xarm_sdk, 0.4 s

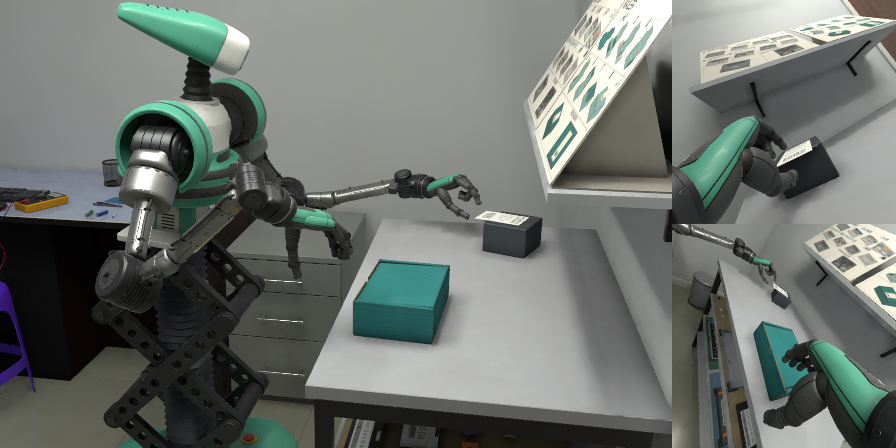R 399 -349 142, 15 15 -98, 65 73 21, 78, tips 15 0 124, 21 93 126, 4 93 125, -13 93 122, -27 93 108. L 668 247 87, 68 -46 -57, -55 18 -81, 20, tips 15 -22 124, 15 -72 125, 6 -43 75, -10 -40 66, -21 -39 60. Base. Camera 695 -1634 636, -19 93 -30, 98 20 -1
right.set_servo_cartesian([399.4, -348.8, 142.2, 168.0, 0.7, 138.1])
right.set_gripper_position(689)
right.move_thumb(15.0, 0.4, 124.4)
right.move_index(21.2, 93.0, 125.7)
right.move_middle(4.1, 93.4, 125.5)
right.move_ring(-12.7, 93.4, 121.6)
right.move_little(-27.3, 93.4, 107.7)
left.set_servo_cartesian([667.8, 247.0, 87.1, -124.8, -7.5, -118.8])
left.set_gripper_position(180)
left.move_thumb(14.6, -22.4, 124.2)
left.move_index(15.1, -72.1, 125.2)
left.move_middle(6.3, -43.2, 74.6)
left.move_ring(-10.1, -40.1, 66.0)
left.move_little(-21.4, -39.5, 59.5)
base.move(0.0, 0.0, 0.0)

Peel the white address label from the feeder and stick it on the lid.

right.set_servo_cartesian([399.2, -348.9, 142.2, 168.0, 0.7, 138.1])
right.set_gripper_position(692)
right.move_thumb(15.1, 0.7, 124.3)
right.move_index(21.2, 92.4, 125.5)
right.move_middle(4.1, 93.6, 125.5)
right.move_ring(-12.7, 92.9, 121.6)
right.move_little(-28.0, 94.5, 107.1)
left.set_servo_cartesian([682.8, 240.9, 86.6, -124.8, -7.5, -118.8])
left.set_gripper_position(183)
left.move_thumb(14.6, -22.0, 124.3)
left.move_index(15.0, -72.4, 125.2)
left.move_middle(6.3, -43.2, 74.7)
left.move_ring(-10.1, -40.1, 66.3)
left.move_little(-20.9, -39.5, 58.7)
